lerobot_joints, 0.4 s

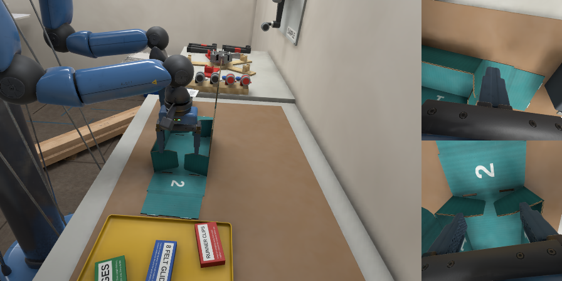R joints -20 6 91 3 -96 -70, 447 -71 95, 0 6 -100, -100 -1 0, 87. L joints -1 -15 114 8 -93 -1, 364 178 107, 10 -14 -98, 5 99 -14, 0. Torso joints 790. Base. Camera 530 -688 512, 1 85 -53, 100 3 5
{"right_j1.pos": -19.6, "right_j2.pos": 5.6, "right_j3.pos": 91.2, "right_j4.pos": 3.3, "right_j5.pos": -96.0, "right_j6.pos": -70.4, "right_grip.pos": 92, "left_j1.pos": -1.2, "left_j2.pos": -14.7, "left_j3.pos": 113.7, "left_j4.pos": 8.2, "left_j5.pos": -93.2, "left_j6.pos": -0.6, "left_grip.pos": 0, "t1.pos": 789.8, "forward.pos": 0.0, "left.pos": 0.0, "turn_left.pos": 0.0}

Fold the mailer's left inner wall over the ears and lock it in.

{"right_j1.pos": -19.7, "right_j2.pos": 5.1, "right_j3.pos": 89.5, "right_j4.pos": 3.2, "right_j5.pos": -93.8, "right_j6.pos": -70.6, "right_grip.pos": 94, "left_j1.pos": 8.5, "left_j2.pos": -3.5, "left_j3.pos": 100.5, "left_j4.pos": 4.1, "left_j5.pos": -95.1, "left_j6.pos": -10.8, "left_grip.pos": 0, "t1.pos": 788.9, "forward.pos": -0.1, "left.pos": -0.1, "turn_left.pos": 0.0}
